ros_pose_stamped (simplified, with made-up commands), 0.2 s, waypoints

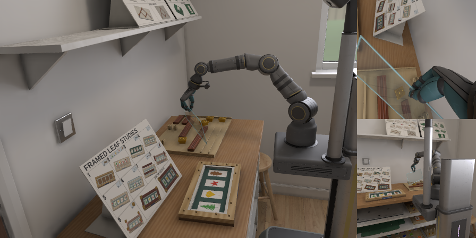R 597 25 209, -9 -19 -98, 83 53 -18, 0, tips 12 33 104, 17 42 105, 3 43 105. Base. Camera 170 1364 702, 32 -88 -36, -95 -32 -7
pose: {position: {x: 0.5972, y: 0.0253, z: 0.2092}, orientation: {x: 0.472, y: 0.875, z: -0.105, w: 0.007}}
gripper: {position: 0.0000}
thumb: {thumb_x: 0.0122, thumb_y: 0.0327, thumb_z: 0.1043}
index: {index_x: 0.0169, index_y: 0.0419, index_z: 0.1053}
middle: {middle_x: 0.0034, middle_y: 0.0429, middle_z: 0.1046}
base: {forward: 0.0000, left: 0.0000, turn_left: 0.000}

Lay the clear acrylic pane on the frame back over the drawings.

pose: {position: {x: 0.5495, y: 0.0672, z: 0.2167}, orientation: {x: 0.320, y: 0.935, z: -0.156, w: 0.006}}
thumb: {thumb_x: 0.0145, thumb_y: 0.0481, thumb_z: 0.0982}
index: {index_x: 0.0170, index_y: 0.0318, index_z: 0.1010}
middle: {middle_x: 0.0037, middle_y: 0.0386, middle_z: 0.1023}
base: {forward: 0.0000, left: 0.0001, turn_left: 0.000}
